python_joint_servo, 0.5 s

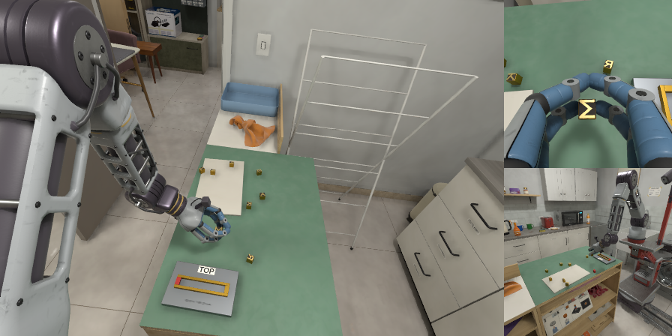R joints -6 44 123 102 -51 78, 694 -141 101, 7 -76 -65, -100 -4 -6, 0, tips 18 -4 146, 18 7 146, -18 14 146, -18 -16 146. Torso joints 505. Base. Camera 298 -204 730, 74 0 -68, 9 -99 10
arm.servo_j([-0.109, 0.769, 2.141, 1.779, -0.887, 1.356])
arm.gripper.move(0.000)
arm.move_thumb(0.018, -0.004, 0.146)
arm.move_index(0.018, 0.007, 0.146)
arm.move_middle(-0.018, 0.014, 0.146)
arm.move_ring(-0.018, -0.016, 0.146)
torso.move(0.505)
base.move(0.000, 0.000, 0.000)

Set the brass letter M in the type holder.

arm.servo_j([-0.021, 0.711, 2.467, 1.513, -0.800, 1.685])
arm.move_thumb(0.018, 0.008, 0.140)
arm.move_index(0.018, -0.011, 0.136)
arm.move_middle(-0.018, -0.004, 0.138)
arm.move_ring(-0.018, 0.002, 0.139)
